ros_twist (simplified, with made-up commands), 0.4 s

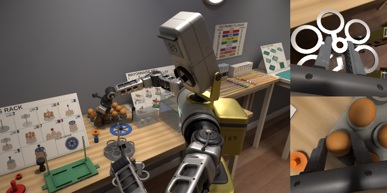R 571 -405 923, 47 -4 -88, -8 -100 0, 41. L 304 92 988, 3 -72 -70, -100 -3 0, 23. Base. Camera 197 770 1617, 6 -91 -41, -100 -7 0

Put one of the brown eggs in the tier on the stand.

right_twist: {linear: {x: -0.001, y: 0.002, z: 0.093}, angular: {x: 0.00, y: 0.00, z: 0.00}}
right_gripper: {position: 0.036}
left_twist: {linear: {x: 0.000, y: 0.000, z: 0.000}, angular: {x: 0.00, y: 0.00, z: 0.00}}
left_gripper: {position: 0.000}
cmd_vel: {linear: {x: 0.000, y: 0.000}, angular: {z: 0.000}}
